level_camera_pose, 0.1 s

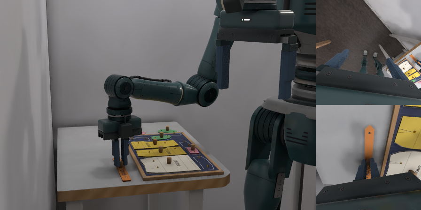R -101 400 1121, 1 100 -1, 87 0 49, 12. L 154 117 688, 0 100 0, -67 0 74, 110. Base. Camera 423, 0 21 98, 100 0 0
R475600530501600499587500549012 L538529422500600500433500574110 B500500500

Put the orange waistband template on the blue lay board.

R475600530501600499587500549000
